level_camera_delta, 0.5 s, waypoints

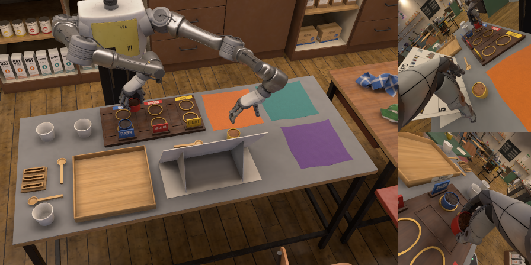R -264 1318 1367, -1 100 0, -85 -1 -52, 53, tips 12 13 134, 25 80 135, 7 84 135, -11 78 131. L 246 1257 1253, 0 100 0, 97 0 25, 104, tips 9 10 133, 25 -112 135, 6 -113 135, -11 -113 131. Base. Camera 2231, 3 74 67, 100 -3 0

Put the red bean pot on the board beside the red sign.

R598503453499503498485t501531494i499483496m500489497r500496499 L499500499500500500500 B500500500
